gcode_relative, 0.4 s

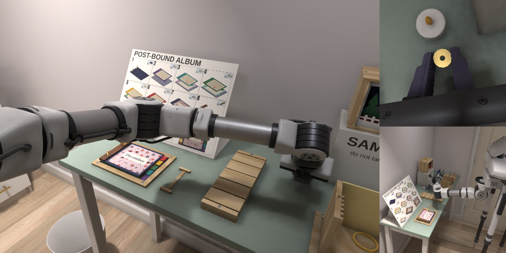R 749 -444 16, 57 -11 -81, -19 -98 0, 22. Base. Camera 131 -333 468, 83 29 -48, 34 -94 1

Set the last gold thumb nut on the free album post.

G91 G1 X-0.3 Y3.0 Z10.8 A0.0 B0.0 C0.0 S0.1
